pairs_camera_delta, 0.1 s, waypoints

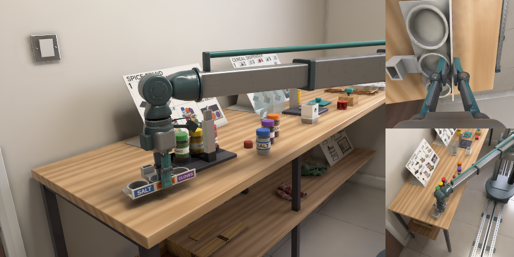R -71 127 834, 8 96 27, 58 18 -80, 10. Base. Camera 391, -7 -96 -27

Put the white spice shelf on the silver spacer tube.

position x=-5 y=-75 z=+29 rotation rx=+1.6 ry=+20.8 rz=+5.9 grip=-10 | base forward=+0 left=+0 turn_left=+0.0
